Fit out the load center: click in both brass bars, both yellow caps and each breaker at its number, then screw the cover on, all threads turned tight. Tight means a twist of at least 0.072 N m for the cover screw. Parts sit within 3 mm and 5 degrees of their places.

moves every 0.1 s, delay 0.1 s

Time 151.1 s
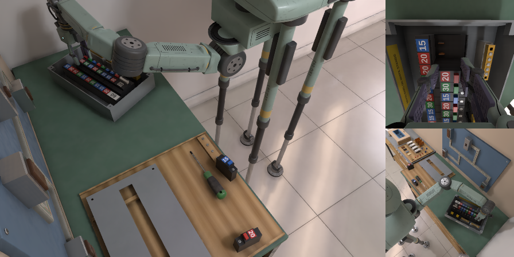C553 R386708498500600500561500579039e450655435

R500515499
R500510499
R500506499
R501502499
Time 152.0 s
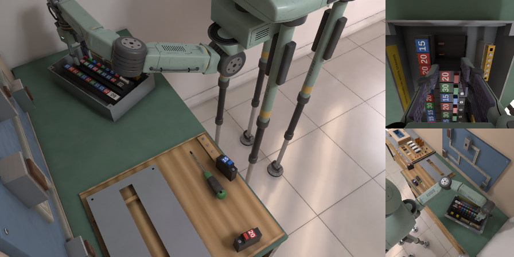C553 R386709498500600500561500579039e450655435

R501498499499501500509
hold
R500500500
R500495499
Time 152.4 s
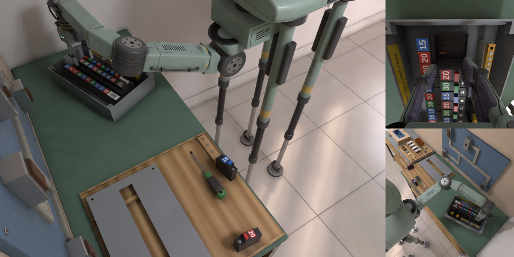C553 R386708498500600500562501579048e450655435

R501485498500499500500
R508477491500496500506
R518474479500490500500
R528479466500485500500e523496465
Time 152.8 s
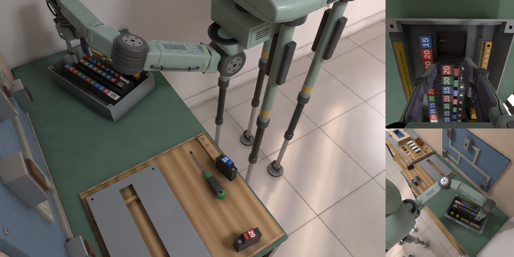C553 R388702496500600500559501581051e454650432

R535485458501482500500e529501456
R538493454501481499500
R538497454500480499500
R540500453500479499500
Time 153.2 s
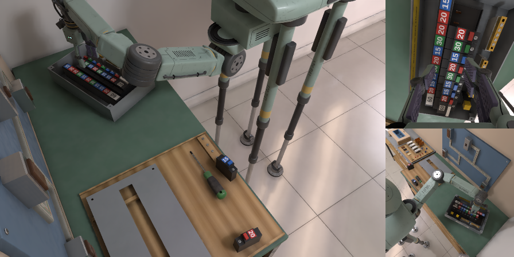C553 R402696479499600500537500593054e468649414

R540501453500480499500e541509460
R538500454500480499500e540514463
R538501454500480499500e546509467
R539500453500480499500e552502472
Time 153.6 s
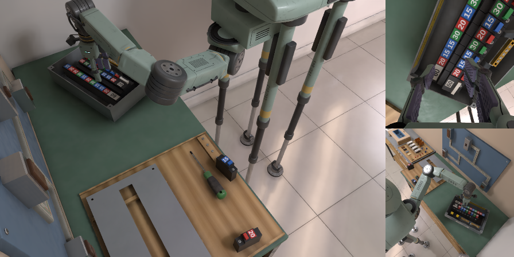C553 R416696462499600500513500599054e481652402

R539500454500480499500
R538500455500480499500
R538501454500480499500
R539500453500480499500
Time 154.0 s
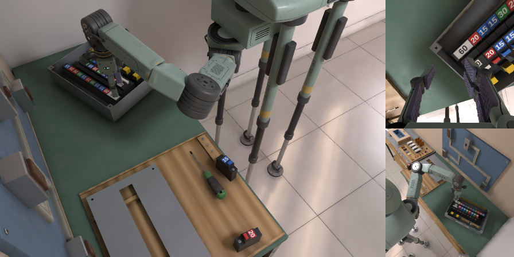C553 R433696441499600500481500598054e510653390

R539500454500480499500
R538500455500480499500e557500499
R538501455500480499500e556499503
R539500453499480499500
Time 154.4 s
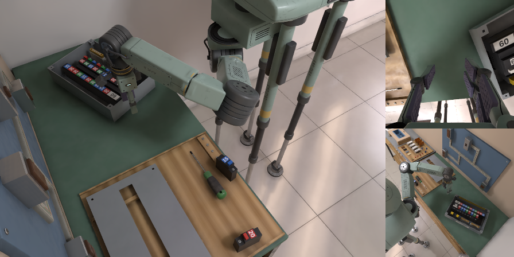C553 R447696425499600501457499590054e528654388

R538500455499481499500
R538500455500480499500
R538500454500480499500
R539500453500480500500
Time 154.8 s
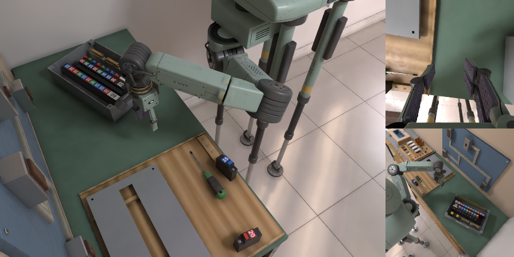C553 R463696406500600500433500575054e550655391

R538500454499480500500
R538500454499480500500
R538500454499480499500
R538500455500481499500
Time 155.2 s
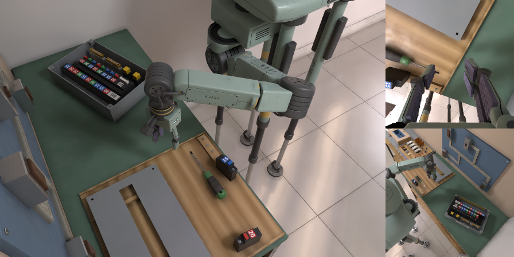C553 R479696387499600500415499552054e566658396

R538500455500481499500
R538500454500480500500e518496514
R538501453499480500500e515490515
R538500454499480500500e510490512
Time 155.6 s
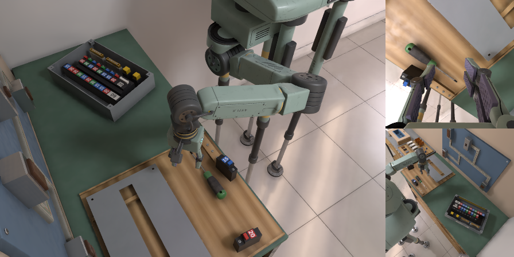C553 R495696368500600501404499527054e575659402

R539499454499480499500e506495507
R538500454499480499500
R538500454499480499500
R537500454499481500500
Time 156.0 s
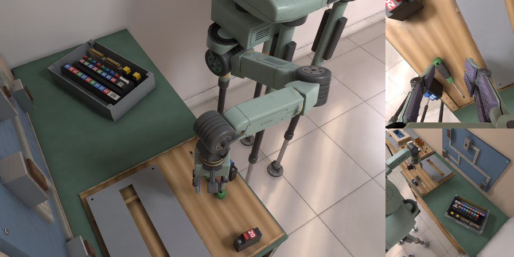C553 R511696349500600501400500499054e578657405

R537500454499481500500
R537502454499480499500
R536505456499481499500
R530510463499484499500
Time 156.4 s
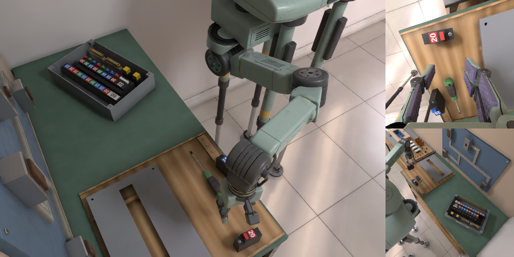C553 R526697331499600501404500471054e576657403

R519516475499490500500
R508515487499495500500
R502508495
R500502498499500499500
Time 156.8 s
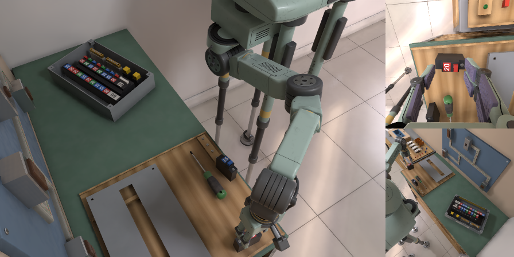C553 R536702320499600501410500455054e573660399

R499500500
hold
R499504500
R499513499500501500500
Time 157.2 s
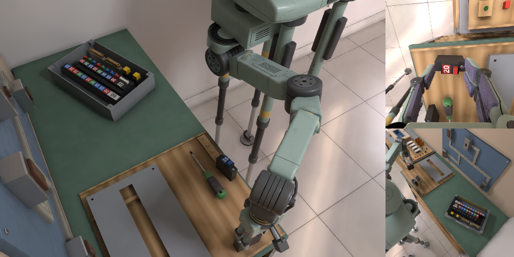C553 R536702319500600500411500455054e573660399

R499519499500502500500
R500519500
R500512500
R500505500
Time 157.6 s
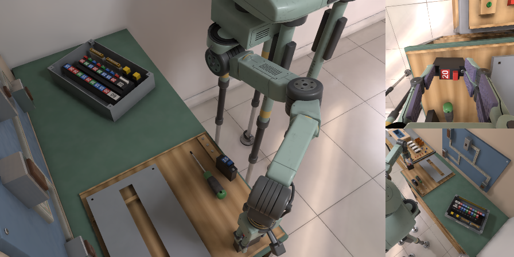C553 R535709319500600500410500457054e574663399

hold
R500500500500500500476
hold
hold
